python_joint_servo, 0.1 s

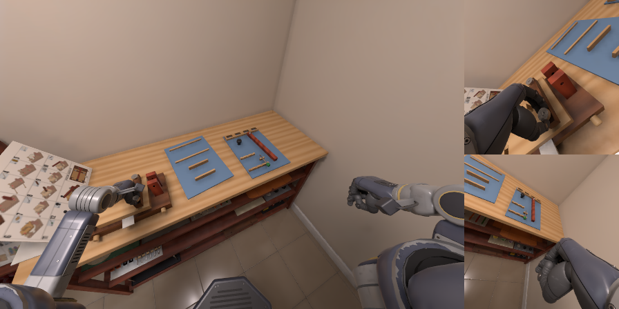R joints 106 42 -52 129 65 -105 -7, 303 -389 262, -1 0 -100, 100 1 -1, 0, tips 21 44 80, 17 48 124, 6 44 75, -10 40 66, -22 38 59. L joints 88 42 -86 107 27 -71 26, 460 364 118, 0 1 -100, -96 -27 -1, 18, tips 14 -32 123, 24 -65 125, 6 -64 124, -11 -43 56, -22 -42 51. Torso joints 689. Base. Camera 112 -6 702, 70 -6 -71, -9 -100 0
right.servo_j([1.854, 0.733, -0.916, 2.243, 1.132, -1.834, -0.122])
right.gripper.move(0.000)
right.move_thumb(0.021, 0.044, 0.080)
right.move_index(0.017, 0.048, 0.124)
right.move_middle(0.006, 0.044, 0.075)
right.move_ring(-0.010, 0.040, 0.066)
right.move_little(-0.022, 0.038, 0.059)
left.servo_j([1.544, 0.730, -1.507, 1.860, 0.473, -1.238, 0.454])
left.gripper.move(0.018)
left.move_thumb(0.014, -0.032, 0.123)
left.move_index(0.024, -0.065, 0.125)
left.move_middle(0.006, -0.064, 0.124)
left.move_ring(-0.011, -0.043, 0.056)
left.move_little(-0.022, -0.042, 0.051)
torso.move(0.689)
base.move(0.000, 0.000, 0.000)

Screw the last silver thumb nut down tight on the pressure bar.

right.servo_j([1.854, 0.734, -0.916, 2.245, 1.133, -1.834, -0.121])
right.move_index(0.017, 0.047, 0.125)
right.move_middle(0.006, 0.044, 0.074)
right.move_ring(-0.010, 0.040, 0.067)
left.servo_j([1.543, 0.727, -1.507, 1.860, 0.460, -1.245, 0.472])
left.gripper.move(0.003)
left.move_thumb(0.018, -0.059, 0.112)
left.move_index(0.021, -0.049, 0.120)
left.move_middle(0.005, -0.051, 0.119)
left.move_ring(-0.010, -0.043, 0.056)
left.move_little(-0.021, -0.042, 0.051)
base.move(0.000, 0.000, 0.001)
